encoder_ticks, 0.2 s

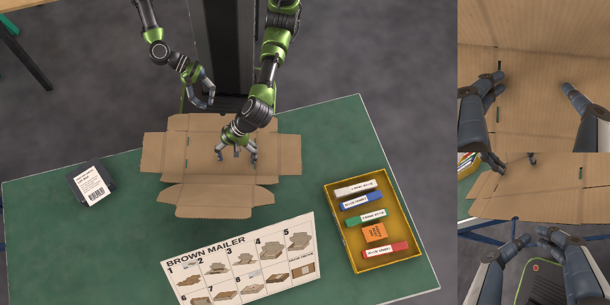R joints -22 -39 105 87 -49 24, 280 -24 815, 63 45 -63, 35 -89 -29, 8, tips 0 -13 145, 12 12 147, -12 12 147. L joints -10 -6 100 36 -73 93, 485 100 821, 27 4 -96, 6 -100 -3, 92, tips 0 55 146, 12 -54 147, -12 -54 146. Torso joints 684. Base. Camera 1007 178 2210, -36 -7 -93, -9 100 -4
1797,1604,3239,3042,1492,2318,8,0,-13,145,12,12,147,-12,12,147,1935,1984,3186,2453,1214,3108,92,0,55,146,12,-54,147,-12,-54,146,684,0,0,2048

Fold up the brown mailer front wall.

1858,1676,3090,3117,1418,2147,8,0,-13,145,12,12,147,-12,12,147,1936,1985,3164,2457,1229,3095,92,0,55,146,12,-54,146,-12,-54,146,684,0,0,2048
